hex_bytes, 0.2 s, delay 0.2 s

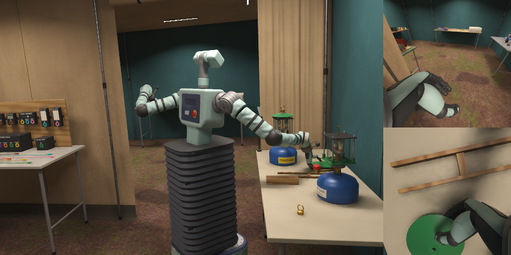R 739 603 1738, 83 50 24, -48 87 -14, 31, tips 12 18 104, 17 61 105, 3 62 105. L -268 251 2358, 66 74 15, 41 -19 -89, 30, tips 13 -18 104, 18 -61 105, 3 -60 105. Base. Camera 638, -1 18 98, 100 7 0

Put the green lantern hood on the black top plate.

8077D47EE88373C7979DC8008008008008008008008008007FD8027FD8008008009FF800800800800800800800800800800800800
